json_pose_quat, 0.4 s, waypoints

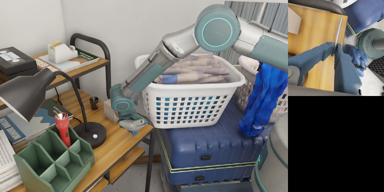R 645 158 43, 4 -40 -91, -99 9 -8, 8. Camera 207 742 685, 48 -70 -53, -80 -59 6
{"arm": {"position": [0.645, 0.158, 0.043], "rotation": [0.122, 0.653, -0.729, 0.166], "gripper": 0.008}}

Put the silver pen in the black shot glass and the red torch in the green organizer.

{"arm": {"position": [0.701, 0.177, 0.079], "rotation": [-0.050, 0.562, -0.819, 0.101], "gripper": 0.000}}
